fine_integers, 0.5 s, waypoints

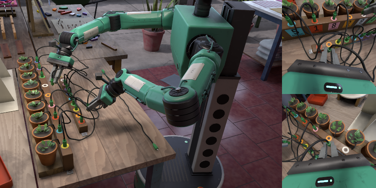R 725 128 131, 29 64 -71, 91 -41 0, 13. L 551 272 89, 71 -6 -70, -8 -100 0, 13. Camera 465 1272 803, -11 -84 -54, -99 8 8
72503,12847,13120,-21654,-13983,-8968,1269,55082,27234,8880,28637,-1160,12005,1279

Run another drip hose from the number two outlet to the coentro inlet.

72464,12825,13096,-21656,-13983,-8967,33,55026,27100,8937,28660,-1178,12003,27
